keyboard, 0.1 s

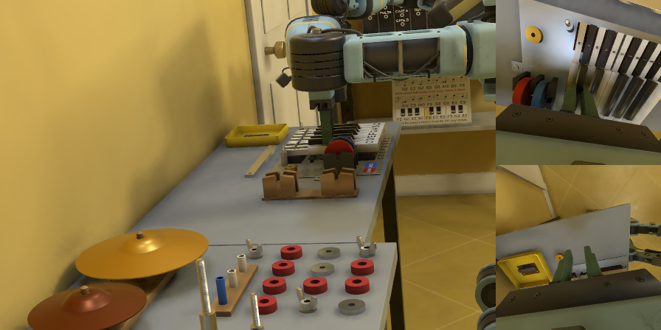R 178 364 2007, -1 100 0, 97 1 -24, 23. L 124 419 1717, -1 100 0, 25 0 97, 10. Base. Camera 468, -3 26 97, 99 11 0

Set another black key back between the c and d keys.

L> z15
